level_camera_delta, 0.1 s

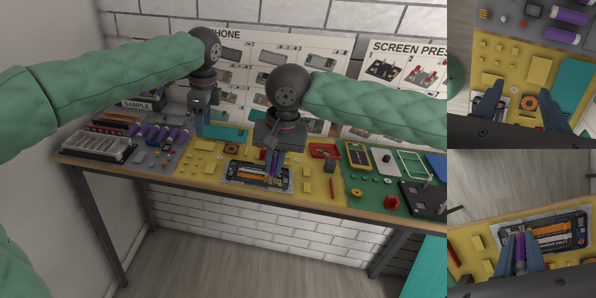R 131 419 466, 0 100 0, -98 0 21, 13. L -44 391 595, 0 100 0, 21 0 98, 51. Camera 488, 2 62 79, 100 -3 0

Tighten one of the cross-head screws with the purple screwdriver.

R501501500500500500487 L500500500
